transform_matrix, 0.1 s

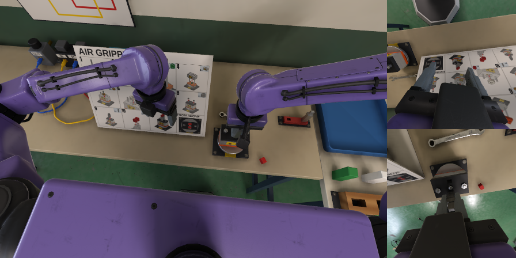R 352 -107 145, 0 -1 -100, 1 -100 1, 17. L 368 131 173, 0 0 -100, 30 95 0, 70. Base. Head 6 66. Camera 110 5 679, 41 4 -91, 10 -99 0
right matrix: 1.000 0.009 0.004 0.352 0.009 -1.000 -0.011 -0.107 0.004 0.011 -1.000 0.145; gripper: 0.017
left matrix: -0.954 0.301 -0.002 0.368 0.301 0.954 0.003 0.131 0.003 0.003 -1.000 0.173; gripper: 0.070
base: 0.000 0.000 0.000
head: 0.102 1.150

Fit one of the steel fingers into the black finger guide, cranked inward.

right matrix: 1.000 0.009 0.001 0.351 0.009 -1.000 -0.003 -0.107 0.001 0.003 -1.000 0.145; gripper: 0.000
left matrix: -0.954 0.301 -0.001 0.368 0.301 0.954 0.003 0.131 0.002 0.002 -1.000 0.173
